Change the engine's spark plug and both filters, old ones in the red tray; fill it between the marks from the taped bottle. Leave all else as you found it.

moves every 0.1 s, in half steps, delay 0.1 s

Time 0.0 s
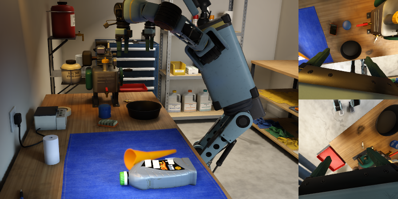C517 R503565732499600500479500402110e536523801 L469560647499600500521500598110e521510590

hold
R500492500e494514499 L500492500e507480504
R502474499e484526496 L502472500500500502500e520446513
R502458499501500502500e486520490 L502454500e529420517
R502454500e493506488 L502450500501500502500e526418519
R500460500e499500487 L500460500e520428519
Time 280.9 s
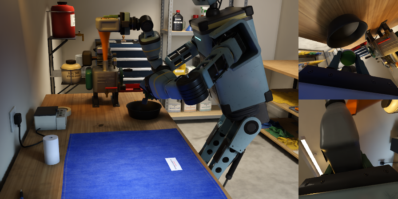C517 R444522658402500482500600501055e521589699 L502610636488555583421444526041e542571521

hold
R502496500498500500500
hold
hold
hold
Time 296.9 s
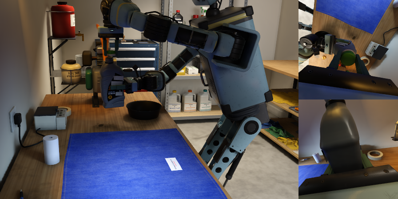C517 R453595625406501465465500594055e530600717 L457557617500600500405499468041e510521564

hold
hold
hold
hold
hold
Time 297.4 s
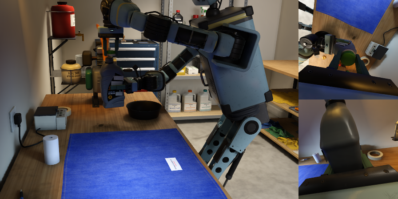C517 R453595625406501465465500594055e530600717 L457557617500600500405499468041e510521564

hold
hold
hold
hold
hold
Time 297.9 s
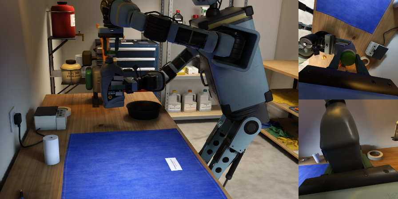C517 R453595625406501465465500594055e530600717 L457557617500600500405499468041e510521564

L496500509516498504500
L492500519533498508500
L489498520539498509500
L489498520537500509500e510524459
L492502519535500508500e512524458
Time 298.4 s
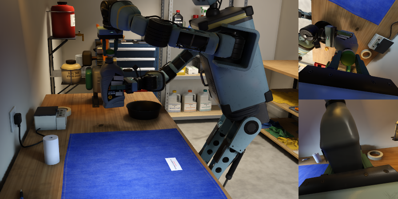C517 R453595625406501465465500594055e530600717 L455557621494597522406502467041e511525558

L495506513531498509500e512530458
L499512506521498505500
L501514502512500503500
L501512506
L498510508
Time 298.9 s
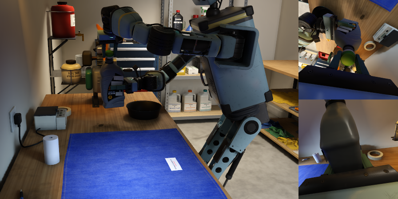C517 R453595625406501465465500594055e530600717 L454559623489590541406503467041e513532549

L496504509
L495502511498500500500
L498500510490500498500
L501502506481500493500
L499502504475502492500
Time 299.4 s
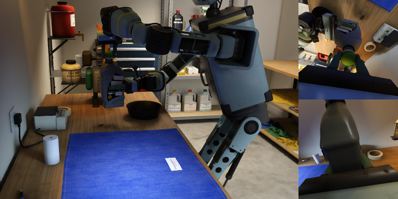C517 R453595625406501466466502594055e531600717 L453560625490593536406503466041e512531553

L499504504473502492500
L499504504471500491500
R503498497 L500504502471500491500
L500502502471502491500
L500502500473502492500
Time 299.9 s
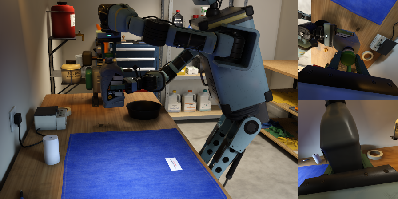C517 R453595625406501466466502594055e531600717 L453562626500599511406503467041e508525567

L500500502485500494500
hold
hold
hold
hold
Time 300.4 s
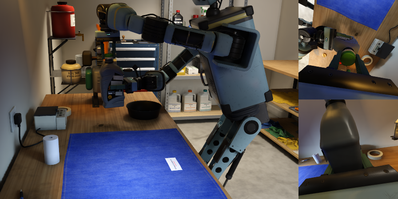C517 R453595625406501466466502594055e531600717 L453562626503600501406504467041e507524575

hold
hold
L503502497
L503504495
L504506493500500500500
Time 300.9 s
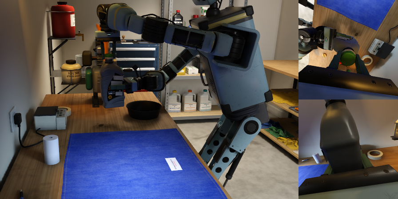C517 R453595625406501466466501594055e531600717 L454562625503600502406503467041e508524574

L503508495
L501510496
L500510498500508500500
L500506500500542500500e502500499
L502502500502580500500
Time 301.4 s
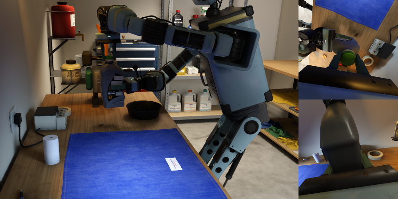C517 R453595625406501465465500594055e530600717 L454565624502600502404503473041e507525572

L502500499502600500500
R498498500502500500500 L502502499502604500500e500500500
L502502499500602498500
R498498501 L502500500500602498500
L504502501500602498500
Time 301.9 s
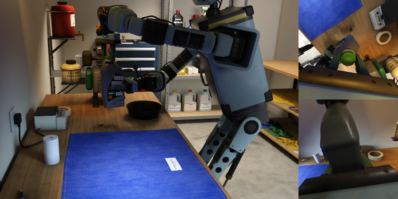C517 R453595625406500465465500594055e531600717 L453565624502600502420500560041e508525572

L504502499500604500500
L503502497500604500500e500498502
L503502497500602498500
L502500499498602500500
L502502499498602500500
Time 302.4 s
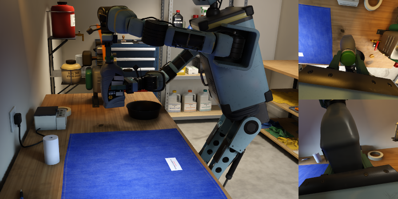C517 R453595624406500465465499594055e530600717 L453565624501600503505497600041e507526571

L503502497498604500500e499498504
L503502497498604500500
L503500497498602500500
L503500497498602500500
L503502497500602500500e502498500
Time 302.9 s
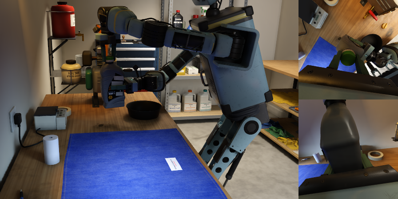C517 R453595624406500465465499594055e530600717 L454565625502600503585497552041e507527572

L501502494500602500500
L501500494498604501500
L501502496498604501500
L501500496500602502500e500496502
L501500496500602502500
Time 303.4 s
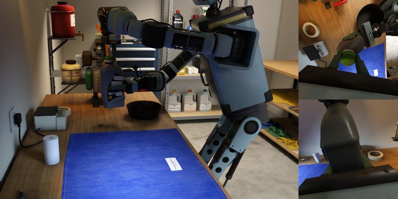C517 R453595624406501465465499594055e530600717 L454565625502600503591499459041e507528572

L501500496500602502500
L499500496500602502500
L499500496500602502500e499496504
L501500496500594502500
L500500498500558500500
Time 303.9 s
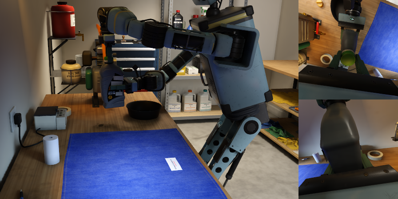C517 R453595625406501465465499594055e530599717 L454565625502600502519502402041e507528572

L500500498498522500500
hold
hold
hold
L500500498498498500525
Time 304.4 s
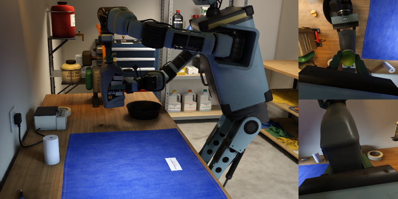C517 R453595625406501465465500594055e530599717 L454565625502600502501502400041e507528572

hold
L500500498
hold
L500498500498498500500
L500500500498464500500
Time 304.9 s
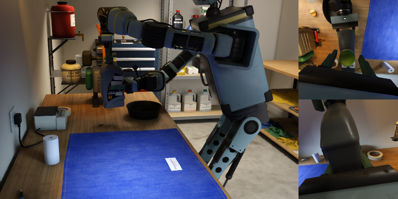C517 R453595625406501465465500594055e530600717 L454565624503600501502501400066e507528572

L500500500498422500500
L500500500498400500500e500496498
L500500500496394499500
L502498500496394499500
L502500500496394499500e500496500
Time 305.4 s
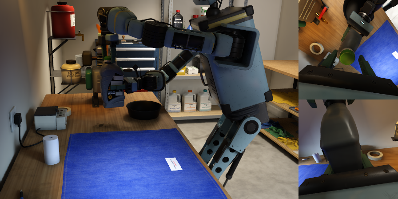C517 R453595625406501465465500594055e530599717 L454565624502600501572499431066e507528572

L500500500498394500500
L500500500498392500500
L500500500499392498500
L500500500497394497500e501494502
L500500500496394499500
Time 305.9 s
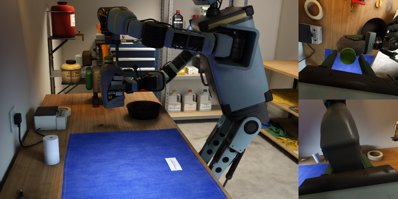C517 R453595625406501465465500594055e530600717 L454566624503600501597497524066e507528572

L500498500496394499500
L502500500496394499500
L500500500496394499500e502494499
L500500500498394500500
L500498500498392500500
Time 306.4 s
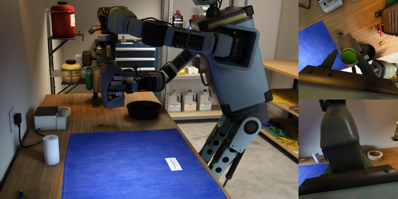C517 R453595625406501465465500594055e530600717 L454565624502600501532499595066e507527572

L502500500496394499500
L502500500496394499500e500494502
L500500500498394500500
L500500500498394500500
L500500500498394500500e500494500
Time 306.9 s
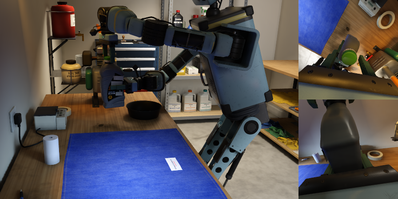C517 R453595625406501465465500594055e530600717 L454565624503600501437501578066e507526572

L500500500496394499500
L500498498496394499500
L502500500499396498500
L500500500498430500500
L500500500498472500500e502492500
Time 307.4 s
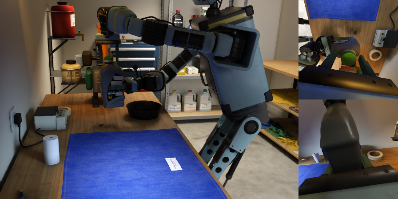C517 R453595625406501465465500594055e530600717 L454565624503600501400503493066e507526572

hold
L500498500500500500460
L500500500502500500460
L502500500500502500460
L502500500500502500460
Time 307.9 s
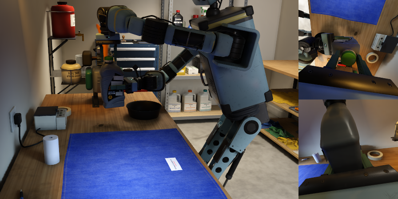C517 R453595625406501465465500594055e530600717 L454565624503600501401503486044e508525572

L502500500500500500490
L500500500500500500490
L500500500500502500490
L502502500500532500500
L502502500502570500500
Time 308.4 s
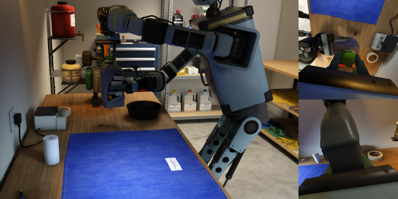C517 R453595625406500465465499594055e530600717 L454565624503600501401503490041e508525572

L502502500502590500500
L502500500502594499500
L502500500502594499500e499498504
L502500500502594499500
L504500499502594499500
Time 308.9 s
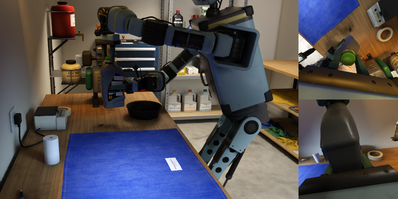C517 R453595625406500465465500594055e530600717 L453565624501600501427501568041e507526572

L504500499503594497500
L504500499501594496500e501500502
L504502499501594496500
L504500499501596496500
L505500497501594496500
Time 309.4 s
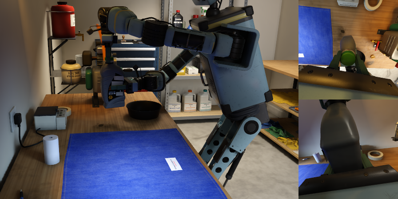C517 R453595625406501465465499594055e530600717 L453566624501600502506498600041e507527571

L505500497499562496500
L505500497497524495500
L505500497
hold
L505500497497500495500
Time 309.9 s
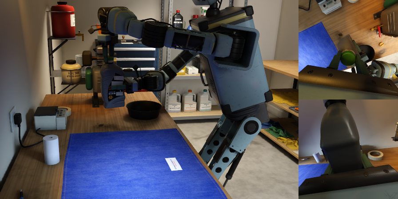C517 R453595624406501465465499594055e530600717 L453566625501600502542498591041e507528571

hold
L505500497497510495500e501492506
L505500497497524495500
R497498503 L505500497499532496500
L505502497499534496500
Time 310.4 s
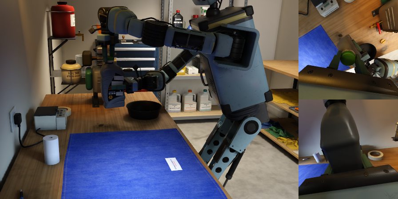C517 R453595624406501465465499594055e530600717 L453566625501600502553498585041e507527571

L505500497497536497500
L505500497497536497500
L503502497497536497500
L503502495497536495500
L503500495497536497500
